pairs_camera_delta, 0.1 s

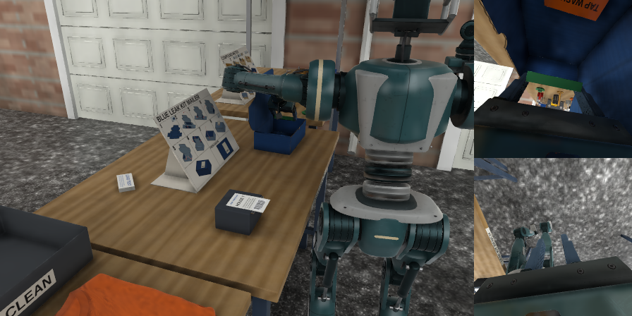R 760 -224 1297, 1 91 42, 98 7 -18, 33. L 222 -194 1741, 28 44 85, -91 -16 38, 89. Base. Camera 666, -1 -91 -42

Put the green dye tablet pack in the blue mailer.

R: position x=+0 y=+0 z=+0 | L: position x=+0 y=+38 z=+18 grip=-2 | base forward=+0 left=+0 turn_left=+0.0
